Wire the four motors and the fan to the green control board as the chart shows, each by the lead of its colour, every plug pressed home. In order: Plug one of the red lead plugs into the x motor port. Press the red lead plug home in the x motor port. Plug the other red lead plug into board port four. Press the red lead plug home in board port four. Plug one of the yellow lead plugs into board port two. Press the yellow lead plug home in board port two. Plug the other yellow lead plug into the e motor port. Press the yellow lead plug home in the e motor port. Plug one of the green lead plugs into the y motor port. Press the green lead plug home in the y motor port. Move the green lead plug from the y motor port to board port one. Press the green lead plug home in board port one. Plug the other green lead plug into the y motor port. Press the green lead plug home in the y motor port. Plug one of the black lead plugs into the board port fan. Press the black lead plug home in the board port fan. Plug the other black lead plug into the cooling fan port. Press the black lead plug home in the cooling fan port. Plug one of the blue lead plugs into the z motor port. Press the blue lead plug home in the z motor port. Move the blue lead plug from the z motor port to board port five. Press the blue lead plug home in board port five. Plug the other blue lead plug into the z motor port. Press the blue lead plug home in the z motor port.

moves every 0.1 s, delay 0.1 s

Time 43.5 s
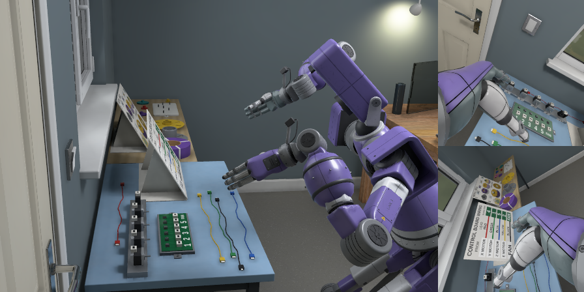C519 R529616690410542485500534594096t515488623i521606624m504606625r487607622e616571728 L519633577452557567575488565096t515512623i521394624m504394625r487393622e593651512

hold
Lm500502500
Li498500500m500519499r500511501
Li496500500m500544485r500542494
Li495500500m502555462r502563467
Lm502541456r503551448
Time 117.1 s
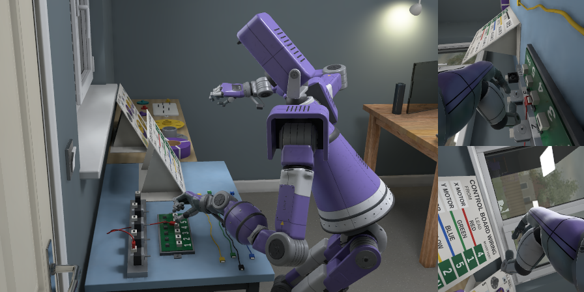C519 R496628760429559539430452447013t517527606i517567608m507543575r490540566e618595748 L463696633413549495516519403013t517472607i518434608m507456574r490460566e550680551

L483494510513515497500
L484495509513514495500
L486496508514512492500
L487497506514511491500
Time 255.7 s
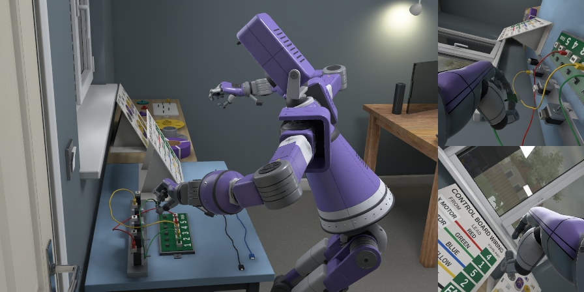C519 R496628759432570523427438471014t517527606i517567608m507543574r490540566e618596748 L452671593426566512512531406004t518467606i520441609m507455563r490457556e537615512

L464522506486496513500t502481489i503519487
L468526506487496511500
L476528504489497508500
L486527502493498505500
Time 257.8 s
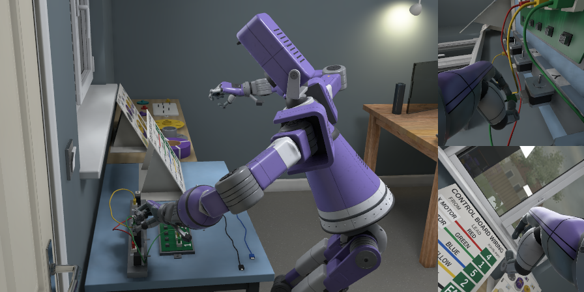C519 R496628759432570523427438471014t517527606i517567608m507543574r490540566e618596748 L435689596413548496510510401005t518467606i518441609m507455563r490457556e515624524

L500503500
hold
L500502500
Lt501489495i503512493
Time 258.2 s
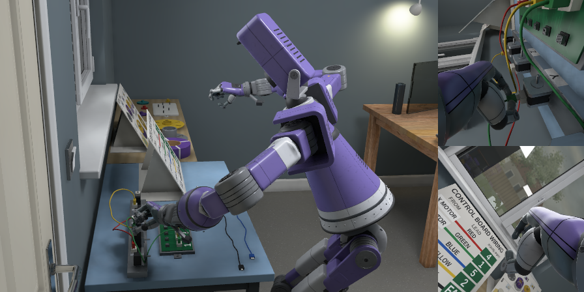C519 R496628759432570523427438471014t517527606i517567608m507543574r490540566e618596748 L435690596412548496510510401005t518467606i518441609m507455563r490457556e515624524

Lt501487494i503514492
Lt501485492i503515490
Lt502484491i501517489
Lt502482490i501518488
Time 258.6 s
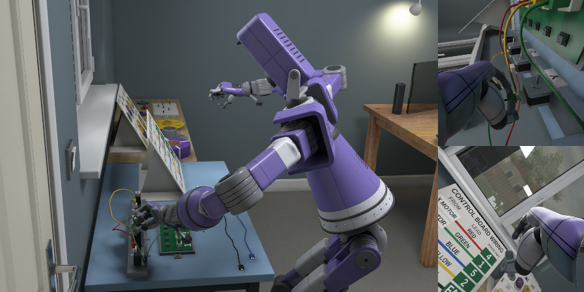C519 R496628759432570523427438471014t517527606i517567608m507543574r490540566e618596748 L435690596412548496510510401004t517466606i521441609m507455563r490457556e515625524

Li502519487
L500502500t503482490
L499503500t503486492i502515490m500499499r500500499
L499504500t503488494i502513492
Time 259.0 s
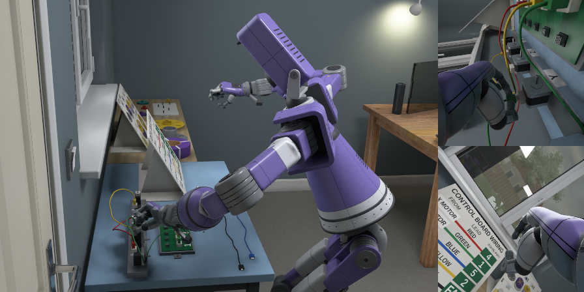C519 R496628759432570523427438471014t517527606i517567608m507543574r490540566e618596748 L435690596412548496510510401004t516467606i519440609m507455563r490457556e515625524

L500505500t503486493i502515491
L500506499t504485492i502517489
L500507500t504483491i502518488m500501501r500500501
L501507500t505481490i503519487
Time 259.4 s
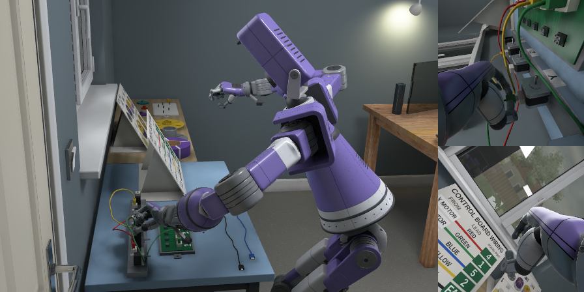C519 R496628759432570523427438471014t517527606i517567608m507543574r490540566e618596748 L435690596412548496510510401005t516466606i519440609m507454562r490457555e515625524

hold
hold
L501503500t505483491i504518489
L500501501t502492496i501509495
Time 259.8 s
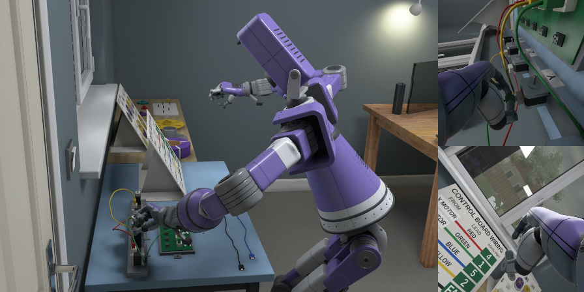C519 R496628759432570523427438471014t517527606i517567608m507543574r490540566e618596748 L435691596412547496510510401004t515467606i518440609m507455563r490457556e514625524

L500500501t500500499i501500500
Lt500501500i500499500
Lt500502500i500498500
Lt500503501i500498500
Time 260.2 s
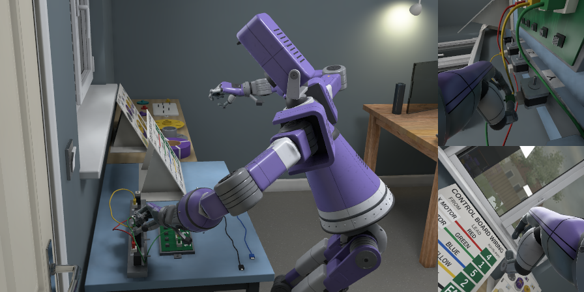C519 R496628759432570523427438471014t517527606i517567608m507543574r490540566e618596748 L436691596412548496510510401005t515467606i518439609m507455563r490457556e515625524

Lt500504500i500496500
L500499500t500504500
L499494500501500500500t500502500i499497500m500500501r500501501
L497489500502500500500t501499500i499499499m500501505r500502505
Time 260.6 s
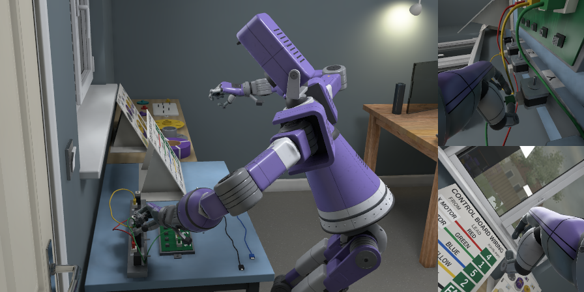C519 R496628759432570523427438471014t517527606i517567608m507543574r490540566e618596748 L435691596412548496510510401010t515471606i518436609m507455563r490457556e515625524

L497487500502500501500i500500499m500502507r500503506
L497488499502500501500t502499500m500501507r500502507
L498493499m500500506r500501505
L499497500
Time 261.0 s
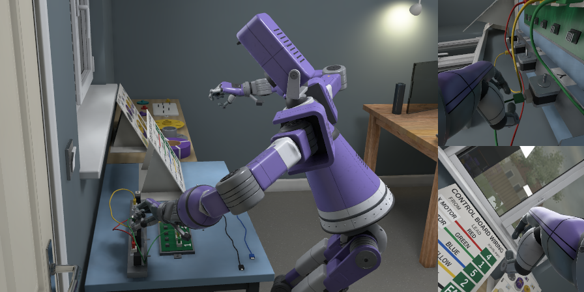C519 R496628759432570523427438471014t517527606i517567608m507543574r490540566e618596748 L435687596412548497510512401010t516471606i518435608m507457568r490459561e516624523

Lm499500503r500500502
hold
Lt500498500i500503500m500500501
L502500498t500495500i500505500
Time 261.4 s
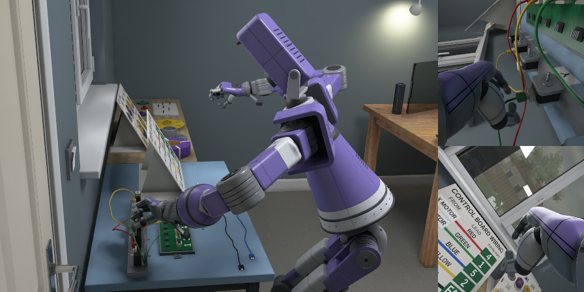C519 R496628759432570523427438471014t517527606i517567608m507543574r490540566e618596748 L434686596412548497510513401010t517471606i518435608m506457574r490460566e516624523

L503501497i500505500
Li501505500
Li501505500
Lt500499500i501505500
